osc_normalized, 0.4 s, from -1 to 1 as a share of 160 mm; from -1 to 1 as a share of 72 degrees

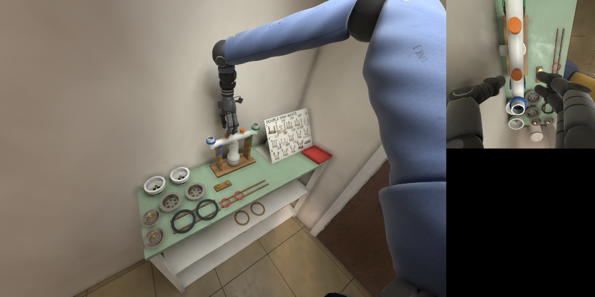R 834 -131 303, -4 -1 -100, -96 -27 4, 59, tips 0 -41 177, 15 40 178, -15 40 178. Base. Head -8 38. Camera 144 -15 718, 78 -10 -62, -13 -99 0

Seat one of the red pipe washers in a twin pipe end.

[-0.371, -0.056, -0.015, 0.001, -0.006, 0.012, 0.19, 0.000, 0.000, 0.000, 0.000, 0.000, 0.000, 0.000, 0.000, 0.000, 0.000, 0.000, 0.000, 0.000, 0.000]
